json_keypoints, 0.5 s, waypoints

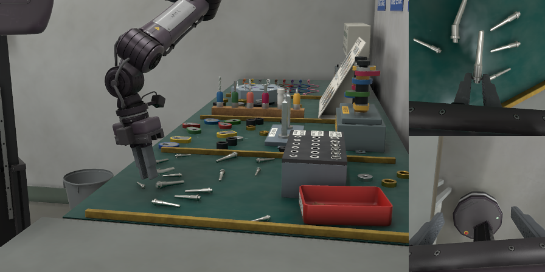R 403 -216 1004, 0 0 -100, -41 -91 0, 110. L 337 253 966, 16 15 -98, 94 27 20, 17. Base. Camera 1348 -226 1311, -83 51 -23, 53 85 -1
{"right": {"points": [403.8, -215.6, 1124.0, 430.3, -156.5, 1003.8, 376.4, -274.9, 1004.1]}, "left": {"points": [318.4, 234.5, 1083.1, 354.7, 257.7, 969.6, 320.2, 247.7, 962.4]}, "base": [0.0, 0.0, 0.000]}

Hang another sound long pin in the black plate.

{"right": {"points": [403.9, -215.0, 1124.2, 430.5, -156.0, 1004.0, 376.6, -274.4, 1004.4]}, "left": {"points": [318.5, 347.1, 1127.1, 374.0, 387.3, 1028.1, 362.2, 374.5, 1018.3]}, "base": [0.0, 0.1, 0.000]}
